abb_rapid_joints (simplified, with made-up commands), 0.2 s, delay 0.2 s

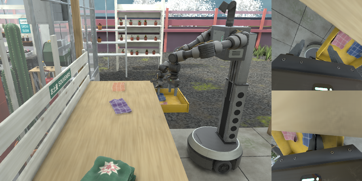R joints 60 10 -122 32 -18 30 -47, 620 -137 721, 12 52 -85, 7 -86 -51, 2. L joints 82 32 -102 75 -72 -2 -30, 582 305 913, 0 0 -100, 30 -95 0, 79. Torso joints 838. Base. Camera 944 1748 1486, -4 -93 -36, -100 4 0
T_ROB_R: MoveAbsJ [60.2,10.0,-121.5,32.1,-17.7,30.2,-47.3], v10, fine, tool0;
T_ROB_R: g_MoveTo 2.4;
T_ROB_L: MoveAbsJ [82.0,32.3,-102.1,74.8,-72.3,-2.4,-29.9], v10, fine, tool0;
T_ROB_L: g_MoveTo 79.3;
Set_torso [837.9];
Set_base [0.0,0.0,0.0];

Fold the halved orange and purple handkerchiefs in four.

T_ROB_R: MoveAbsJ [60.6,10.6,-121.3,33.4,-18.1,29.4,-47.1], v30, fine, tool0;
T_ROB_R: g_MoveTo 18.4;
Set_base [0.1,0.0,0.0];
